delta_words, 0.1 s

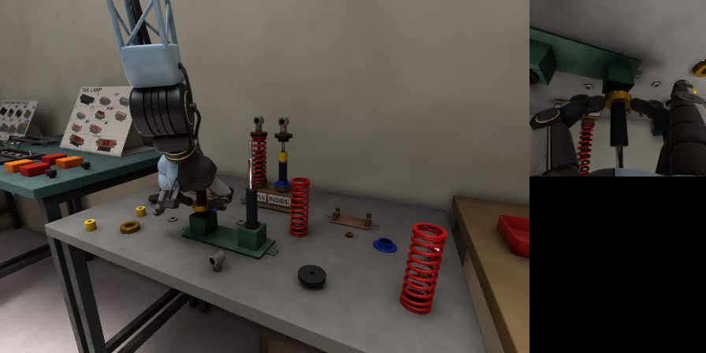R -155 261 607, 3 84 54, -99 -6 16, 39, tips 0 -32 158, 30 101 174, 0 30 160, -30 95 176. Camera 343, 0 30 95, 100 0 0

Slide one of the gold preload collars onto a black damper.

R left 1 down 10 tipaway 0 close 14t500506497i500506496m500490496r500500500
